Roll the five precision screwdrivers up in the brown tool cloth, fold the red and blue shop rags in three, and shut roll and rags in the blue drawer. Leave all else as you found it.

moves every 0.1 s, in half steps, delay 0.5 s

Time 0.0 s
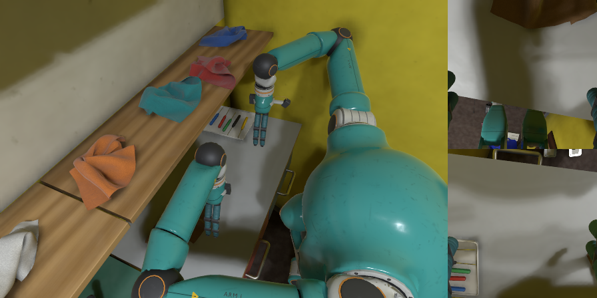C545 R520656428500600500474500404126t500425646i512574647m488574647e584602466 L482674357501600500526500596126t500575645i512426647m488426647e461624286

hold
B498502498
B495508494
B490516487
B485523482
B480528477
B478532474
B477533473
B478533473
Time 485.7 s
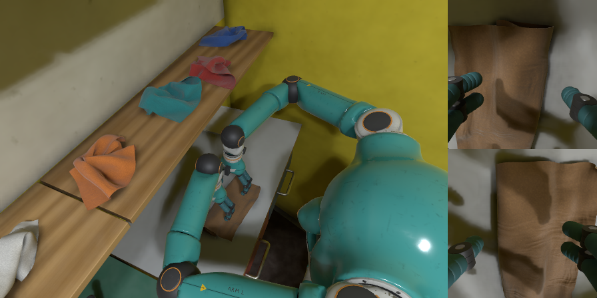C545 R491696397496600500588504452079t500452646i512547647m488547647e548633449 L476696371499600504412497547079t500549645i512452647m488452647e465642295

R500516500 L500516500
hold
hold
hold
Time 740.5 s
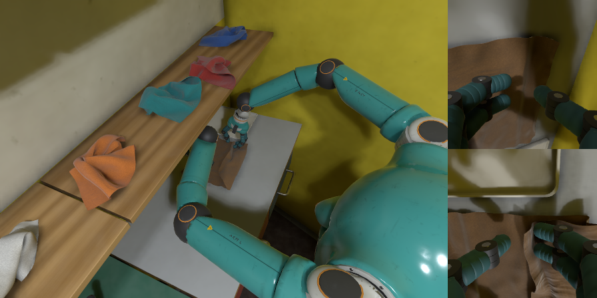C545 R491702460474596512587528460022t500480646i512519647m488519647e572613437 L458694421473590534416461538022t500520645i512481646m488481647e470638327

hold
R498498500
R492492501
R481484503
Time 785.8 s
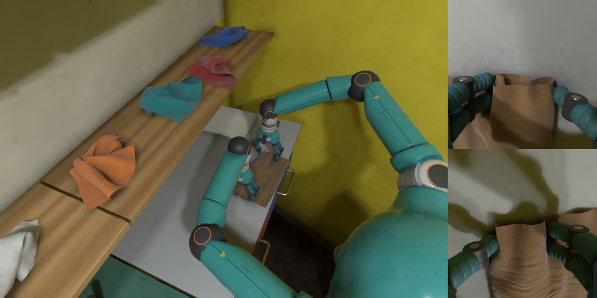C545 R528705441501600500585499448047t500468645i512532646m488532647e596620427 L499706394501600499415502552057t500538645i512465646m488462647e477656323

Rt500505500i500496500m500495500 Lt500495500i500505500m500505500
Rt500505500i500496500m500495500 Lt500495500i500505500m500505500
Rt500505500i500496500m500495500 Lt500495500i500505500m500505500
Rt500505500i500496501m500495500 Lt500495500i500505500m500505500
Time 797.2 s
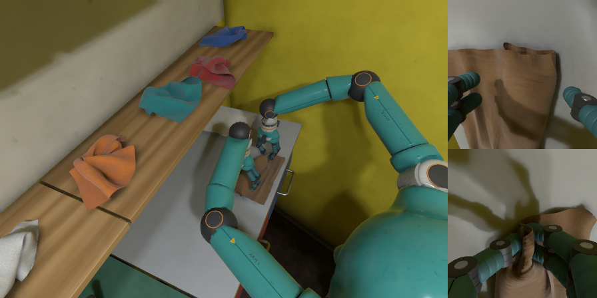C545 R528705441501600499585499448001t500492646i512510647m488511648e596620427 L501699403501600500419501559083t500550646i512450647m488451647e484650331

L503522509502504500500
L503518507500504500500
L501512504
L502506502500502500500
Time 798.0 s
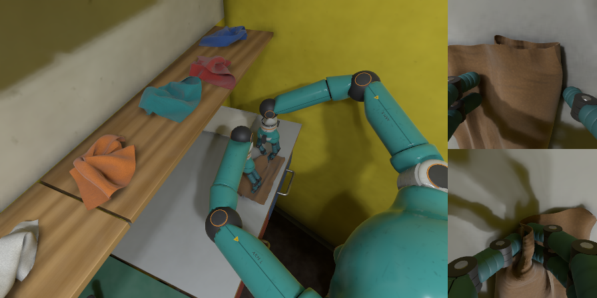C545 R528705441501600499585499448001t500492646i512510647m488511648e596620427 L502705405501600499422502562083t500550646i512450647m488451647e487653333

hold
Li500504500m500505500
Li500504500m500505500
Li500504500m500505500
Lt500499500i500504500m500505500
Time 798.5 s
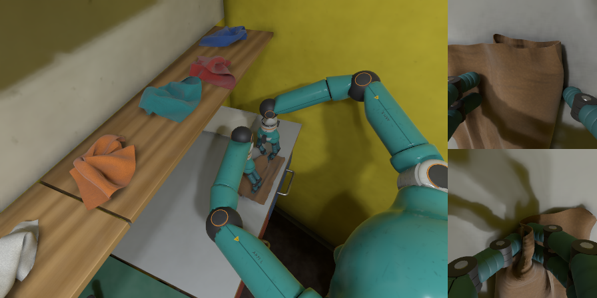C545 R528705441501600499585499448001t500492646i512510647m488511648e596620427 L502706405501600499422502563083t500550646i512450647m488451647e487653333

Lt500497500i500505500m500505500
Lt500496500i500505500m500505500
Lt500496500i500505500m500505500
Lt500496500i500505500m500505500
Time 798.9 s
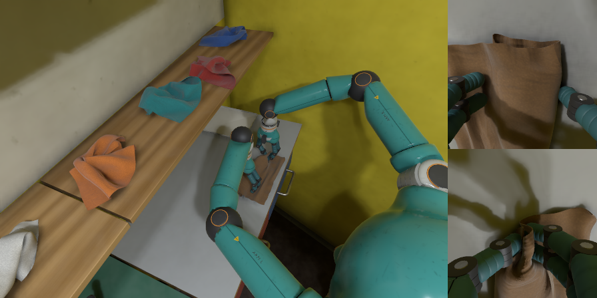C545 R528705441501600499585499448001t500492646i512510647m488511648e596620427 L502706405501600499422502563072t500545646i512455647m488457647e487653333

Lt500495500i500505500m500505500
Lt500495500i500505500m500505500
Lt500495500i500505500m500505500
Lt500495500i500505500m500505500
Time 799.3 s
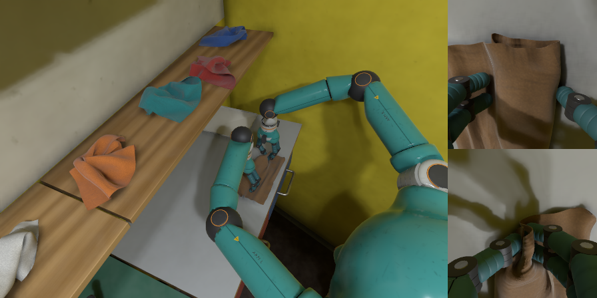C545 R528705441501600499585499448001t500492646i512510647m488511648e596620427 L502706405501600499422502563064t500542646i512460647m488463647e487653333

Lt500495500i500506500m500506500
Lt500494500i500506500m500506500
Lt500494500i500506500m500506500
Lt500494499i500506499m500506499
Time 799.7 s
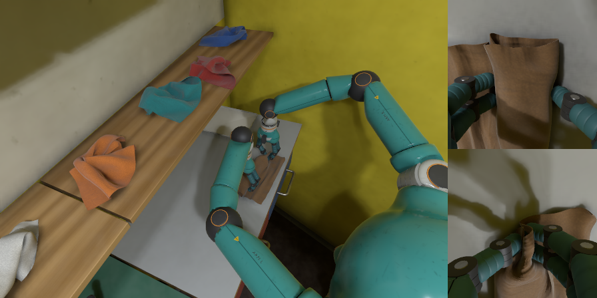C545 R528705441501600499585499448001t500492646i512510647m488511648e596620427 L502706405501600499422502563053t500537646i512466647m488468647e487653333

Lt500493499i500506499m500507499
Lt500498499i500502499m500502499
Lt500496499i500503499m500503499
Lt500493498i500505499m500506499
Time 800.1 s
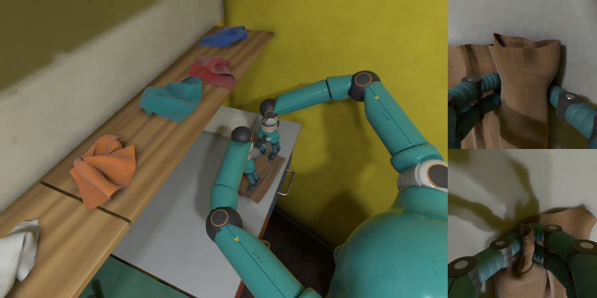C545 R528705441501600499585499448001t500492646i512510647m488511648e596620427 L502705405501600499422502563043t500532646i512472647m488472647e487653333

Lt500491498i500507499m500508499
hold
Lt500493499i500506499m500506499
hold
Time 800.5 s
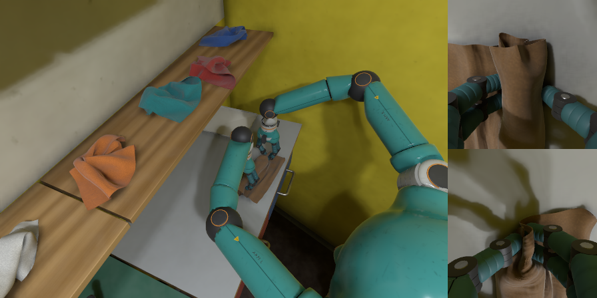C545 R528705441501600499585499448001t500492646i512510647m488511648e596620427 L502706405501600499422502563035t500528645i512477646m488476647e487653333

L498502502m500506498
Lt500493498i500506498
Lm500507498
hold
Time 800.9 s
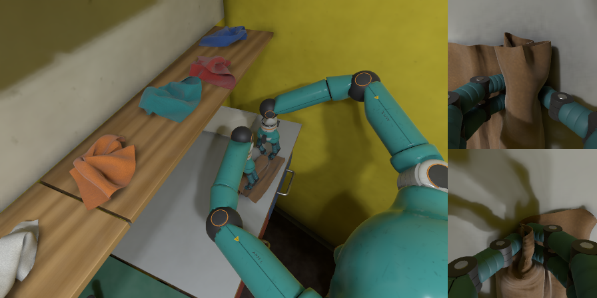C545 R528705441501600499585499448001t500492646i512510647m488511648e596620427 L502705405501600499422502563027t500523644i512480646m488479646e487653333

Li500506499
hold
hold
Lt500492498
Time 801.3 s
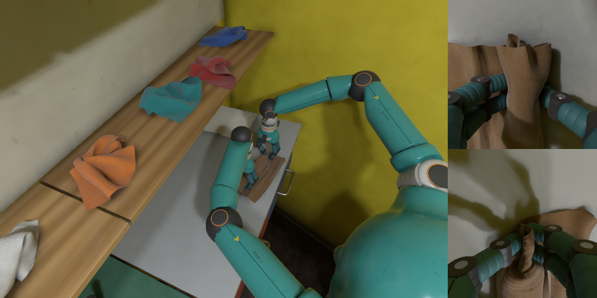C545 R528705441501600499585499448001t500492646i512510647m488511648e596620427 L502705405501600499422502563026t500523645i512481646m488480646e487653333

hold
hold
hold
hold
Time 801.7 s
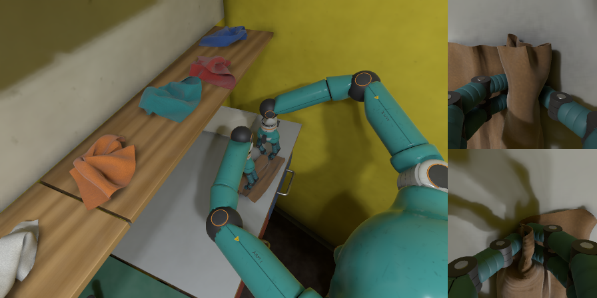C545 R528705441501600499585499448001t500492646i512510647m488511648e596620427 L502705405501600499422502563026t500523645i512481646m488480646e487653333

hold
hold
hold
L498502502
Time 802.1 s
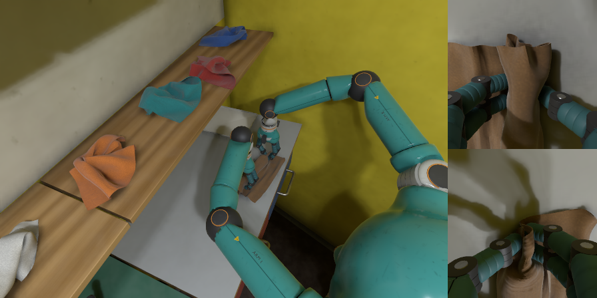C545 R528705441501600499585499448001t500492646i512510647m488511648e596620427 L502705405501600499422502563025t500523645i512481646m488480646e487653333

hold
hold
hold
hold
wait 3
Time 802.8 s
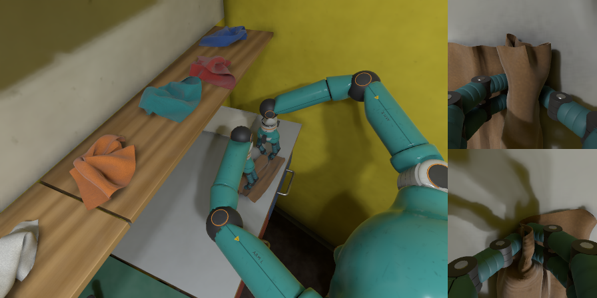C545 R528705441501600499585499448001t500492646i512510647m488511648e596620427 L502705405501600499422502563025t500523645i512481646m488480646e487653333

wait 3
R500502502 L498500500
R500498502 L498496500
R500494500 L500492502
R500488500 L502490502t500495499i500504499m500504499
R500486500 L502488500
R500486500 L500486500m500504499
R500488500 L500486500i500505499
R500488500 L500488500
